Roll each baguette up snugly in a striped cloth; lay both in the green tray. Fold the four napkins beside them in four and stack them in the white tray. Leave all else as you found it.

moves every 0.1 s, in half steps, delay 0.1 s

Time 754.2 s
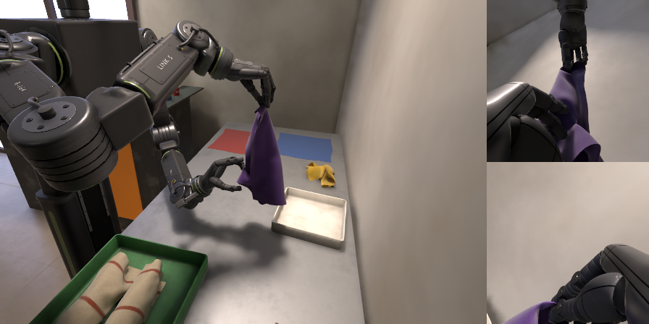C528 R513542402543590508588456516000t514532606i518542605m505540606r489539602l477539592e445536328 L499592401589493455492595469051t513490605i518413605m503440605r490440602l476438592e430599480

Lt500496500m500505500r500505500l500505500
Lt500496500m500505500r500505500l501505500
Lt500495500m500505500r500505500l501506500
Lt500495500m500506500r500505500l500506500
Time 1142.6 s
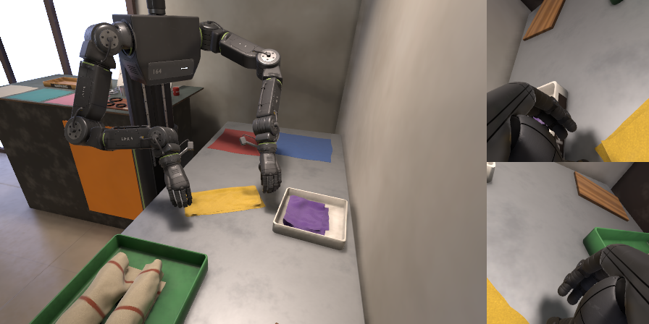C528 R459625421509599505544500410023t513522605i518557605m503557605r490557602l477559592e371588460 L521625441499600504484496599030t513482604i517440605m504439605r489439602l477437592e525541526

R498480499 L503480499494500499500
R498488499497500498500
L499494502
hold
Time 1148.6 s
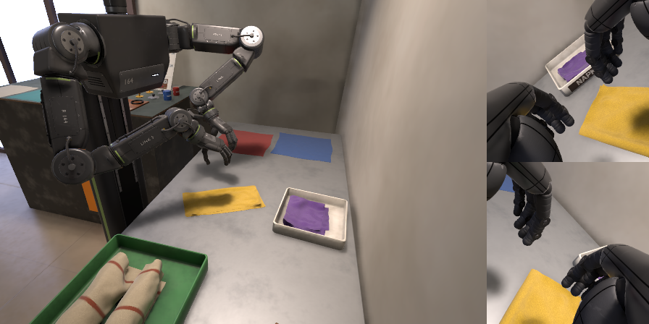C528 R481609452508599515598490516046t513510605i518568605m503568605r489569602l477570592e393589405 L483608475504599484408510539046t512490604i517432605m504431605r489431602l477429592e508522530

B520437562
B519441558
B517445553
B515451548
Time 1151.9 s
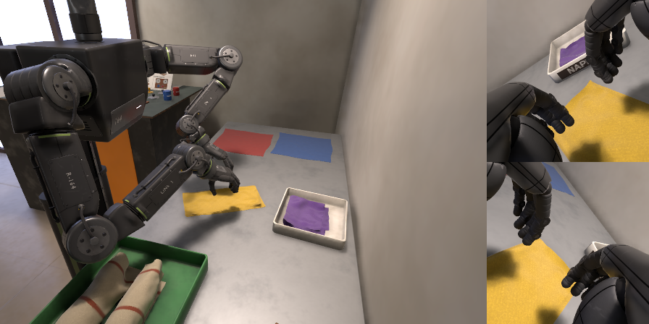C528 R487624433503599516588490547046t513510605i518568605m503568605r489569602l477570592e421605357 L482624456508599486401510508046t512490604i517432605m504431605r489431602l477429592e486538515

R504528509499498506500 L505526508499498506500e484530530
R506534510498498508500 L506532510499498506500e480536537
R507538511498498508500 L506538510499498506500e477544540
R507538511500498507500 L503540511499498506500e475546539
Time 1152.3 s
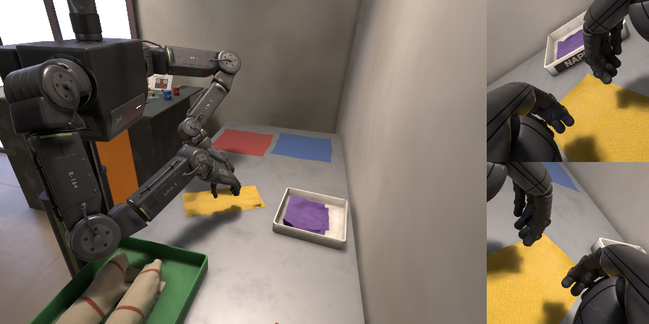C528 R488628434499599515588493548046t513510605i518568605m503568605r489569602l477570592e422605359 L483628457506599486400507507046t512490604i517432605m504431605r489431602l477429592e484543519

R506536510500498504500 L504538509497498505500e476542532
R503534506500500504500 L502536508497498505500e480536523
R501532503 L500532504e484532516
R500530500 L499530502e487530511
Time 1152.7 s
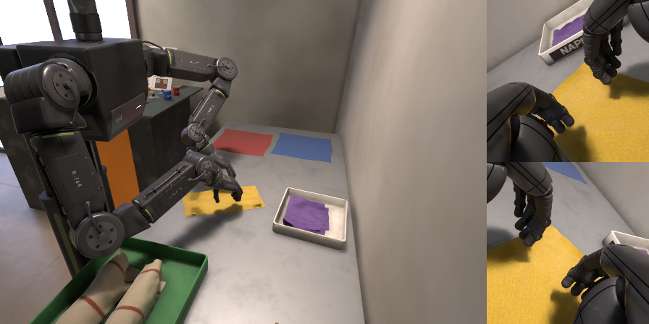C528 R489635436495599515587497548046t513510605i518568605m503568605r489569602l477570592e423605361 L484635458502599484400503506046t512490604i517432605m504431605r489431602l477429592e480550525

R500528500 L498526499e489528507
R498524499 L498524499e490526506
R497520501 L498520499e488526509
R497516501 L500516500e488522509
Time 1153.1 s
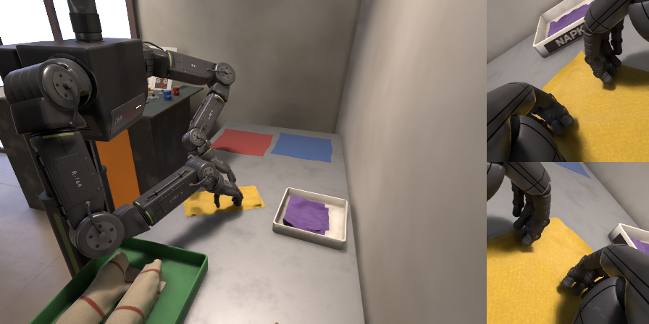C528 R489640436494599515588498548046t513510605i518568605m503568605r489569602l477570592e422605361 L484640459501599484400502505046t512490604i517432605m504431605r489431602l477429592e478555526

R498512499 L499512502e486520512
R498508499 L497508501e487518511
R498506499 Le490512508
hold
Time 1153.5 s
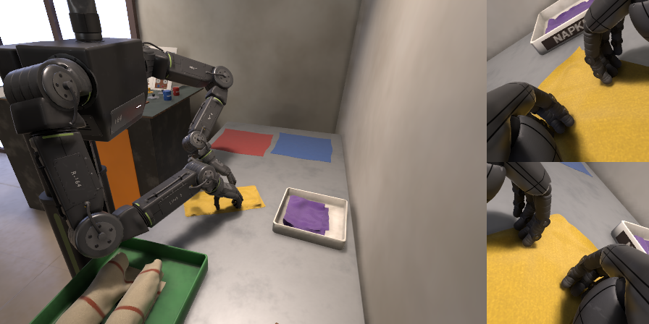C528 R489642436495599515588497548046t513510605i518568605m503568605r489569602l477570592e422606362 L484642459502599484400503505046t513490604i517432605m504431605r489431602l477429592e476558528

Lm499501500
hold
hold
Rt500506500i500495500m500495500r500495500l500497500 Lt500494500i500505500m500505500r500505500l500505500
hold
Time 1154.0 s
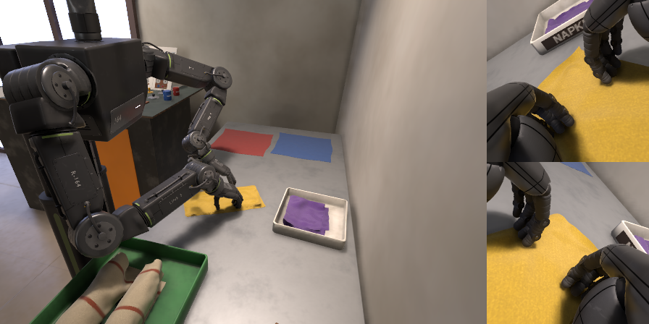C528 R489642436495599515588497548046t513510604i518568605m503568605r489568602l477570592e422606362 L484642459502599484400503505046t512490604i517432605m503431605r489431602l477429592e475559528

Ri500495500r500495500l500497500 Li500505500r500505500l500505500
Rt499505500i500495500m500496500r500495500l500497500 Lt500496500i500505500m500504501r500505500l500505500
Ri500495500m500496500r500494500l500497500 Lt500496500i500505500m500504501r500505500l500505500
Rt499504500i500495500m500496500r500494500l500497500 Li500505500r500505500l500505500
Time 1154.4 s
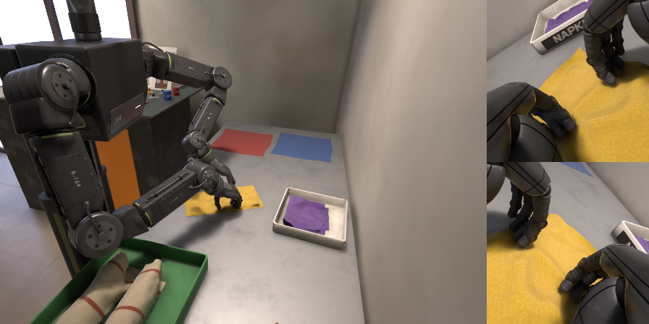C528 R489642436495599515588497548035t513514605i518561605m503563605r490562602l477566592e422606362 L484642459502599484400503505034t513484604i517439605m504436605r489438602l477437592e475559529

Rt499505500i500495500m500496501r500494500l500497500 Lt500496500i500505500m499504500r500505500l500505500
Ri500495500m500496501r500494500l500497500 Li500505500m499504500r500505500l500505500
Rt500505500i500495500m500496500r500494500l500497500 Lt499496500i500505500m499504500r500505500l500505500
Rt500505500i500495500m500495500r500494500l500497500 Li500505500m500504501r500505500l500505500
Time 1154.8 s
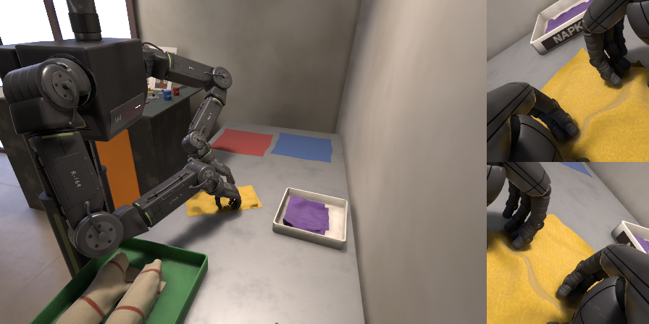C528 R489642436495599515588497548026t513518605i518555605m504558605r490555603l477562592e422606362 L484642458502599484400503505025t513481604i517445605m504440605r489444602l477443592e475559528

Rt500505500i500495500m500495500r500494500l500496500 Lt499496500i500505500m500504501r500505500l500505500
Rt500505500i500495500m500496500r500494499l500495500 Lt500496500i500505500m500504501r500505500l500505500
Rt499506500i500495500m500496500r500494499l500495500 Lt500496500i500505500m500504500r500505500l500505500
Rt499506500i500494500m499496501r500494500l500494500 Lt500496500i500506500m499504500r500505500l500505500
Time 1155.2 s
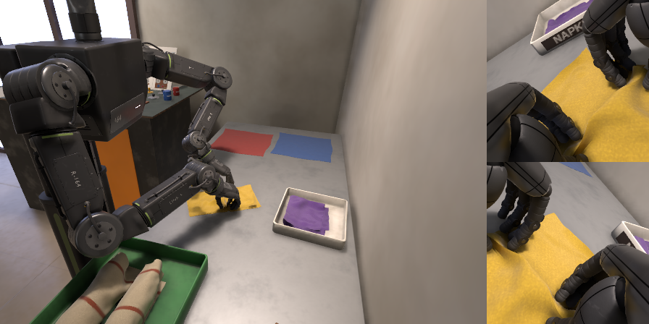C528 R489642436495599515588497548017t513522605i518549606m504553605r490548602l477557592e422606362 L484642458502599484400503505016t513477604i517451606m504445605r489450602l477449592e475559528

Rt499507500i500494500m499496501r500495500l500494500 Lt500496501i500506500m499504501r500505500l500505500
Rt500507499i500494499m500495500r500495500l500494499 Lt500496500i500506499r500505500l500505500
R499508497499500502500t500507499i500493498m500495500r500494500l500494499 Lt500494500i500507498m500504501r500506500l500505500
Rt500507499m500495500l500494500 Lt500493499m500505500r500506500l500505500
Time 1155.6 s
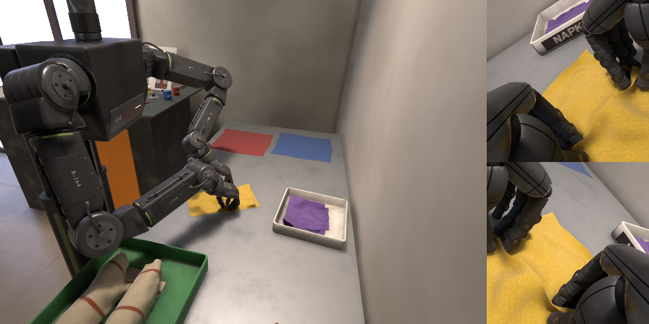C528 R489642436495599515587497548006t513527605i518544606m504548605r490542603l477549592e422606362 L484642458502599484400503506007t513473605i517458605m503449605r489456603l477456592e475559528

R498506496m500495500 Lt500493499m500499500r500505500
Rt500507498i499497499m500499499l500493500 Lt500496499i500502499m500501500r500502499l500501500
Rt501516494i499491496m500496498 Lt501487496i499507497m500503499
Rt502524490i498486494m500494497 Lt502479492i498511495m500506498
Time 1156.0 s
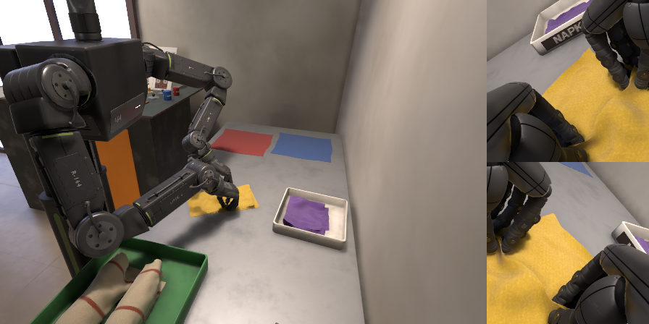C528 R489642436494599515587498549002t513529605i518543606m504546605r490538603l476542592e422606362 L484642458502599484400503505004t513472605i518459605m504450605r489461602l477459592e475559528

Rt502526488i498485493l501499500 Lt502473488i498514493m500507497
Rt502525489 Ll500501500
Rt502525489m501493497 Lr500501500
Lm500503499
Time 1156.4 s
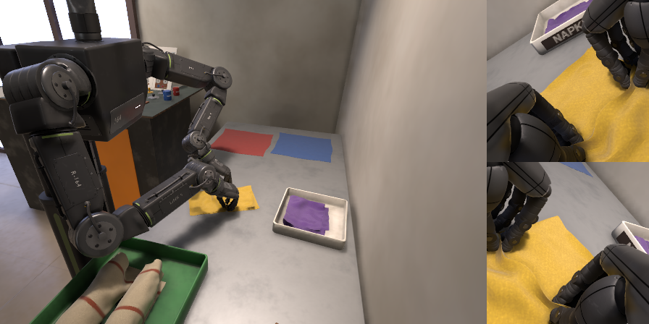C528 R489642436494599515587498548001t513531605i518542606m503545605r490538603l477540592e422606362 L484642458502599484400502505001t513469604i518458605m504454604r489461602l476460592e475559528

hold
Rm500493497
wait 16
Le486516512
L498504499e460542532
Le436562546
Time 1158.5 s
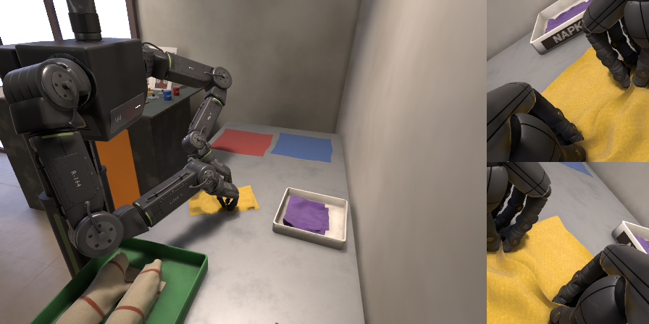C528 R489642436494599515587498548000t513531605i518543606m504545605r490538603l477540592e422606362 L484642458502599484400503505000t513469604i518458605m503454604r489461602l476460592e475559529

Le420572548
Le415574543
Le411572536
Le410570526
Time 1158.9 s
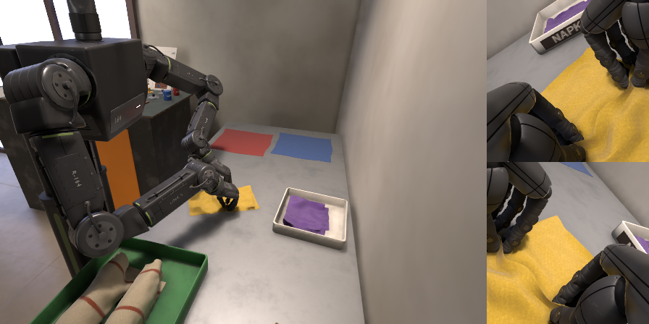C528 R489642436494599515587498548000t513531605i518543606m504545605r490538603l477540592e422606362 L484642458501599484400502505000t513469604i518458606m503454604r489461602l476460592e464570536

Le408568518
Le408566511
Le406566502
L499504502e402564493
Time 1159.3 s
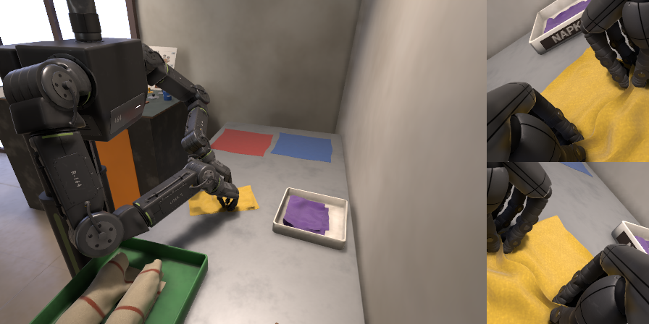C528 R489642436494599515587498548000t513531605i518543606m504545605r490538603l477540592e422606362 L484642458501599484400502506000t513469604i518458606m503454604r489461602l476460592e449581540

Le398564484
Le395564473
L499504502e391564461
Le386564449
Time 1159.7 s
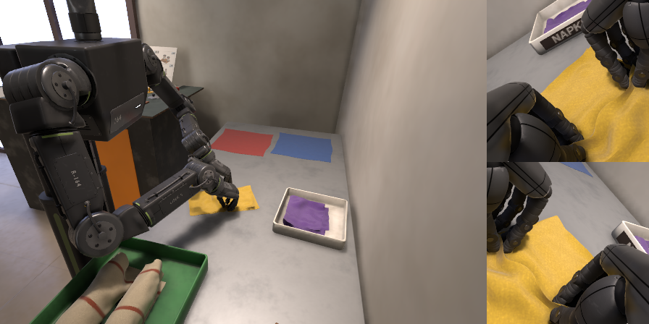C528 R489642436494599515587498548000t513531605i518543606m504545605r490538603l477540592e422606362 L484642458501599484400502506000t513469604i518458606m503454604r489461602l476460592e434591538

Le384562434
Le381558418
Le381552402
Le389542388
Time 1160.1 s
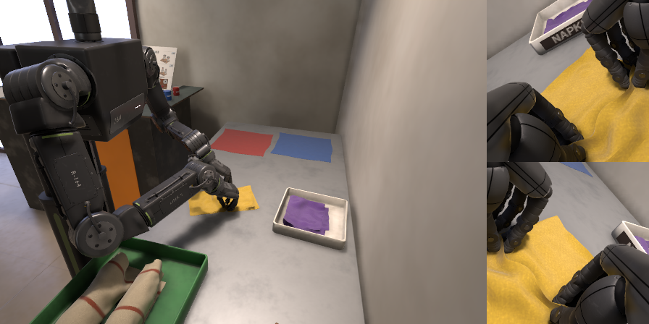C528 R489642436494599515587498548000t513531605i518543606m504545605r490538603l477540592e422606362 L484642458501599483400502506000t513469604i518458606m503454604r489462602l476460592e415602528

R498504499 L499502502e417528409
R498500499 L498498503e453514442
R498492499 L499490502
R498484499 L499480502
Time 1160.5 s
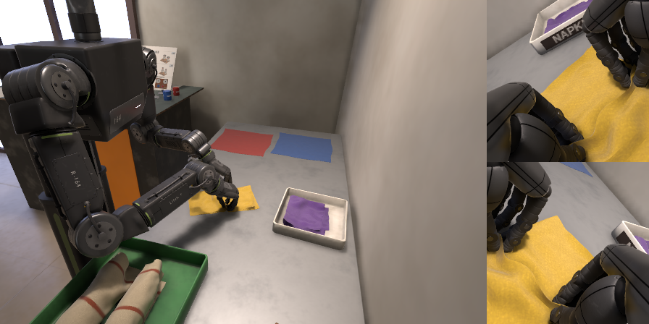C528 R489641436494599515587498548000t513531605i518543606m504545605r490538603l477540592e422606362 L484642458501599484400502506000t513469604i518458606m503454604r489462602l476460592e401607514

R498472499 L500470500
R498462499 L498462499
R501454498501500498500 L501454498501500498500
R504448498500502496500 L504448498502502497500
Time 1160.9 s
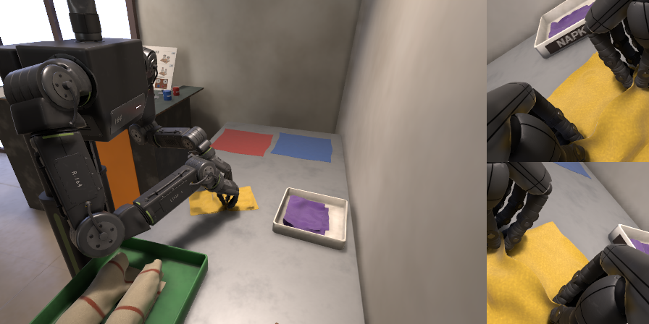C528 R489638436494599515588498548000t513531604i517543606m504545605r490539603l477540592e423605361 L484638459501599484400502505000t513469604i518458606m503454604r489462602l476460592e401607513

R508444498501502494500 L510442499501504494500
R511440497501504491500 L514440499501504491500
R515434497503504488500 L519436500503504488500
R518432497504506486500 L523432497504506486500i498516493
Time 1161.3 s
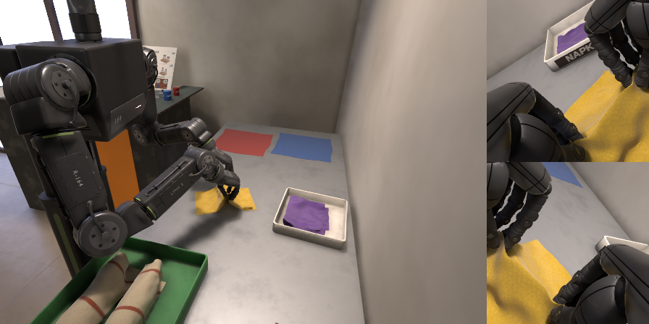C528 R490629436497599515588495547000t513531604i517543606m504545605r490539603l477540592e425605361 L486629458504599485400505507000t513469604i518457606m503454604r489462602l476460592e404608512

R521430496502508485500 L528430496502508485500
R525432494503510483500 L531432495503508483500
R528434491502512480500 L538434495502510480500m500505498
R533436487503514479500 L545436491503512479500
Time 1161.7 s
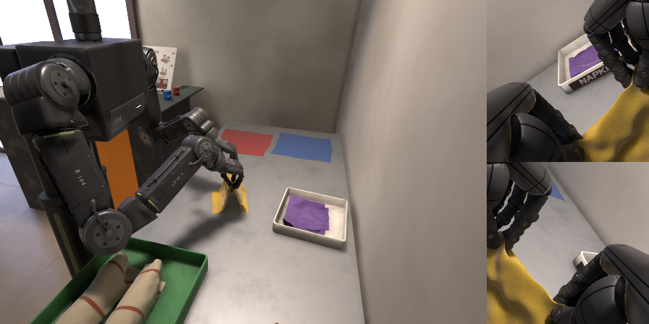C528 R494617435506598517589487543000t513531604i517543606m504545605r490539603l477540592e428604362 L491617458512598486401513511000t512469604i517458606m503454604r489462602l476460592e410609512

R540438484503516476500 L552438487503514476500
R546442481503518476500 L560442484501516475500
R550448478502520473500 L566448483502516473500
R553452478502520473500 L568452482500518472500
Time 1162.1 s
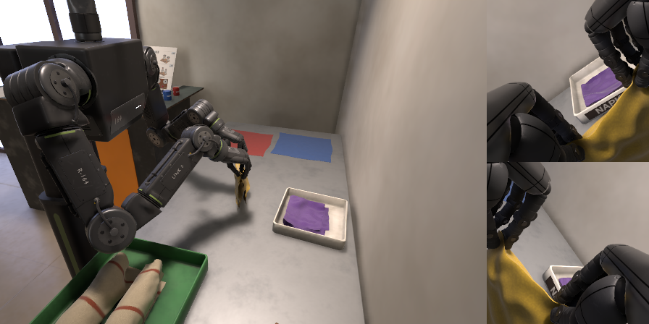C528 R502607433520596517590475535000t513532604i517543606m504545605r490538603l477540592e430603363 L499607456523596486405526518000t512469604i517458606m503454604r489462602l476460592e420609512

R556460475500520472500 L572460480499518474500
R559468475499520474500 L576468477499518474500
R563478472499518474500 L580478475498518476500
R566486471498518476500 L581484473496516475500e554484504
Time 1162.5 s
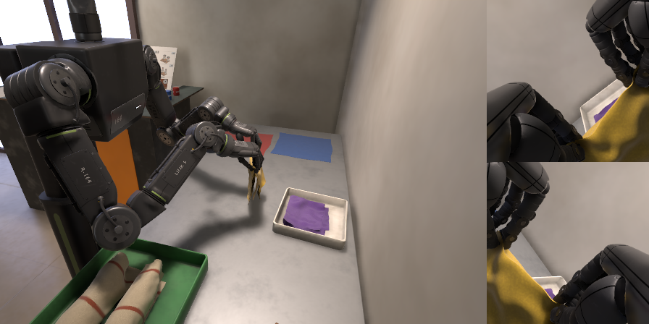C528 R512600429536592515589461525000t513532604i518543606m504545605r490539603l477540592e432603365 L512600453535592483412539528000t513469604i517457606m503454604r489462602l476460592e430607512

R567492470498518476500 L582490472496516475500
R568496471497518477500e514496508 L583494470496518475500
R568498471495518476500 L584498471495518476500
R569498469495518476500 L586498469495518476500
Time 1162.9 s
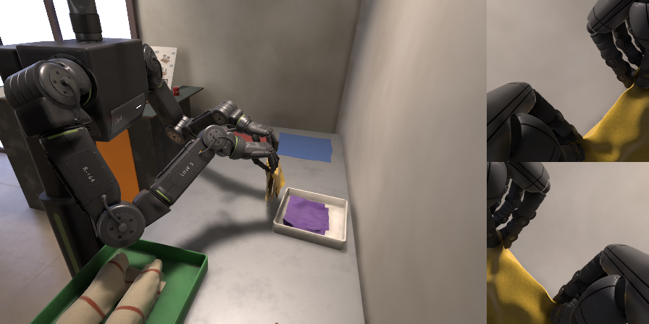C528 R524598424549586509585450516000t513532604i518543606m504545605r490539603l477540592e434602366 L526598448546586478422551536000t513469604i517457606m503454604r489462602l476460592e439604512

R569500469495516476500 L586500469495516476500
R569504469497516477500e522490510 L584502471495514476500
R571508470496514479500e530484501 L583508470494514478500
R571510470496512479500e531482502 L583510470496512479500
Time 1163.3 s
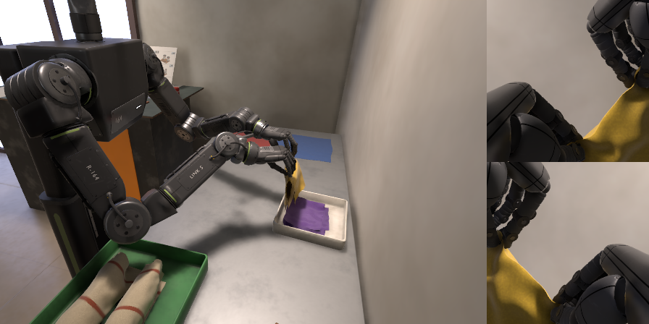C528 R536598419561579502579439509000t513532604i518543606m504545605r489539603l477540592e437602369 L541598442554579471433561541000t513468604i517457606m503454604r489462602l476460592e448601510

R574514469495510481500e530486513 L583516470495510481500
R574518469495510481500e526488522 L583518470495510481500
R575520468495510481500 L583522470494508483500
R574524469494508483500 L581522469494508483500
